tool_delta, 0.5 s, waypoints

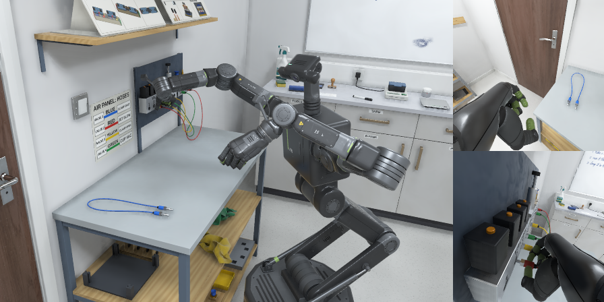R -300 571 1825, -36 88 32, 39 -18 90, 1, tips 16 34 106, 18 57 108, 6 45 63, -10 43 56, -22 42 51. L 34 509 1097, -29 88 38, 80 0 60, 13, tips 17 -27 106, 17 -67 107, 6 -44 74, -10 -40 66, -22 -39 59. Base. Camera 792, 2 39 92, 100 -4 0

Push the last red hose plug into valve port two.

R517499508500500500499t503516491i504483489m500500500r500500500l500500500 L500500500500500500500t500500500i500500500m500500500r500500499l501501500 B500500500
